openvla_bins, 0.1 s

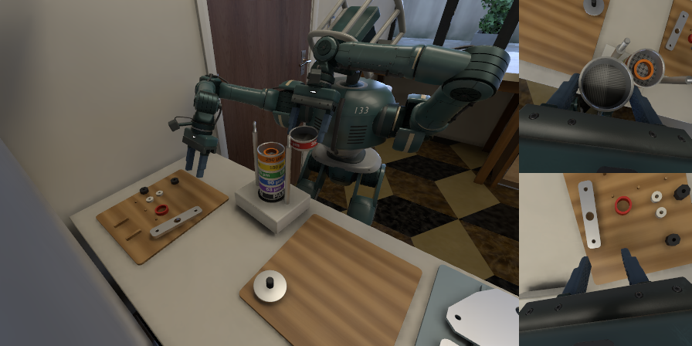R -204 -9 767, -25 92 30, -73 -38 57, 49. L 122 -104 657, -24 95 22, -81 -32 50, 76. Base. Camera 573, -4 -81 -59

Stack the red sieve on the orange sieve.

112 138 129 128 131 130 114 114 125 134 126 134 136 159 128 128 128
